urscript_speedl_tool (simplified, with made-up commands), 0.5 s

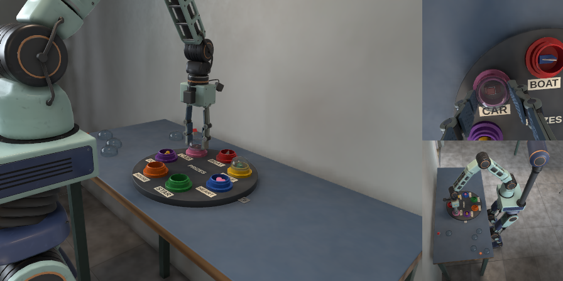R -32 349 997, 0 100 -1, 80 -1 -60, 52. Base. Camera 412, 1 33 94, 100 -4 0

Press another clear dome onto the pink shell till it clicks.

speedl(in_tool([0.000, 0.000, 0.016, 0.01, 0.01, 0.00]), a=5)
rq_move(182)
set_base([0.000, 0.000, 0.000])
